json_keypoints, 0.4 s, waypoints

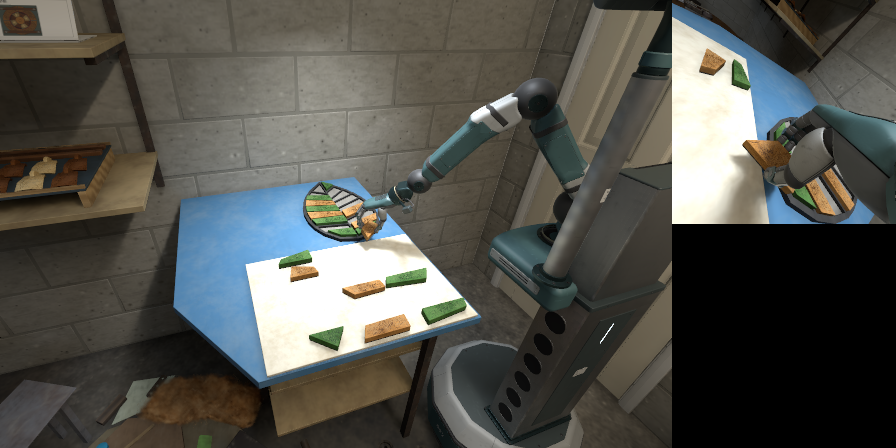R 379 486 75, 6 14 -99, 60 79 14, 37, tips 15 19 124, 21 72 126, 4 70 125. Base. Camera -496 915 711, 79 -28 -54, -32 -95 2
{"arm": {"points": [371.9, 469.9, 194.1, 361.6, 463.7, 71.3, 396.0, 508.8, 79.5], "thumb": [14.7, 18.7, 124.4], "index": [20.9, 72.0, 125.5], "middle": [4.0, 70.0, 125.2]}, "base": [0.0, 0.0, 0.000]}

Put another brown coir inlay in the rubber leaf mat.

{"arm": {"points": [372.2, 470.0, 193.9, 366.4, 469.6, 72.2, 391.8, 502.9, 78.3], "thumb": [16.0, 30.4, 122.6], "index": [20.9, 65.0, 124.4], "middle": [4.1, 67.9, 124.6]}, "base": [124.3, 0.0, 0.000]}
